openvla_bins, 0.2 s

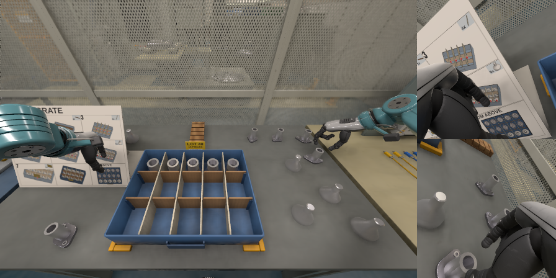R 476 23 573, 0 75 66, -75 -44 49, 22, tips 15 21 124, 16 72 125, 6 43 73. L -330 68 429, 0 75 66, 40 61 -69, 31, tips 15 -15 125, 15 -78 126, 6 -43 74. Base. Head 0 41. Camera 1351, 0 -75 -66

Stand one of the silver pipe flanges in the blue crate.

128 132 131 128 128 128 68 128 126 128 128 130 128 128 128 129 128 128 128 128 128 128 84 128 128 128 128 128 128 128 128 128 128 128 128 128 128
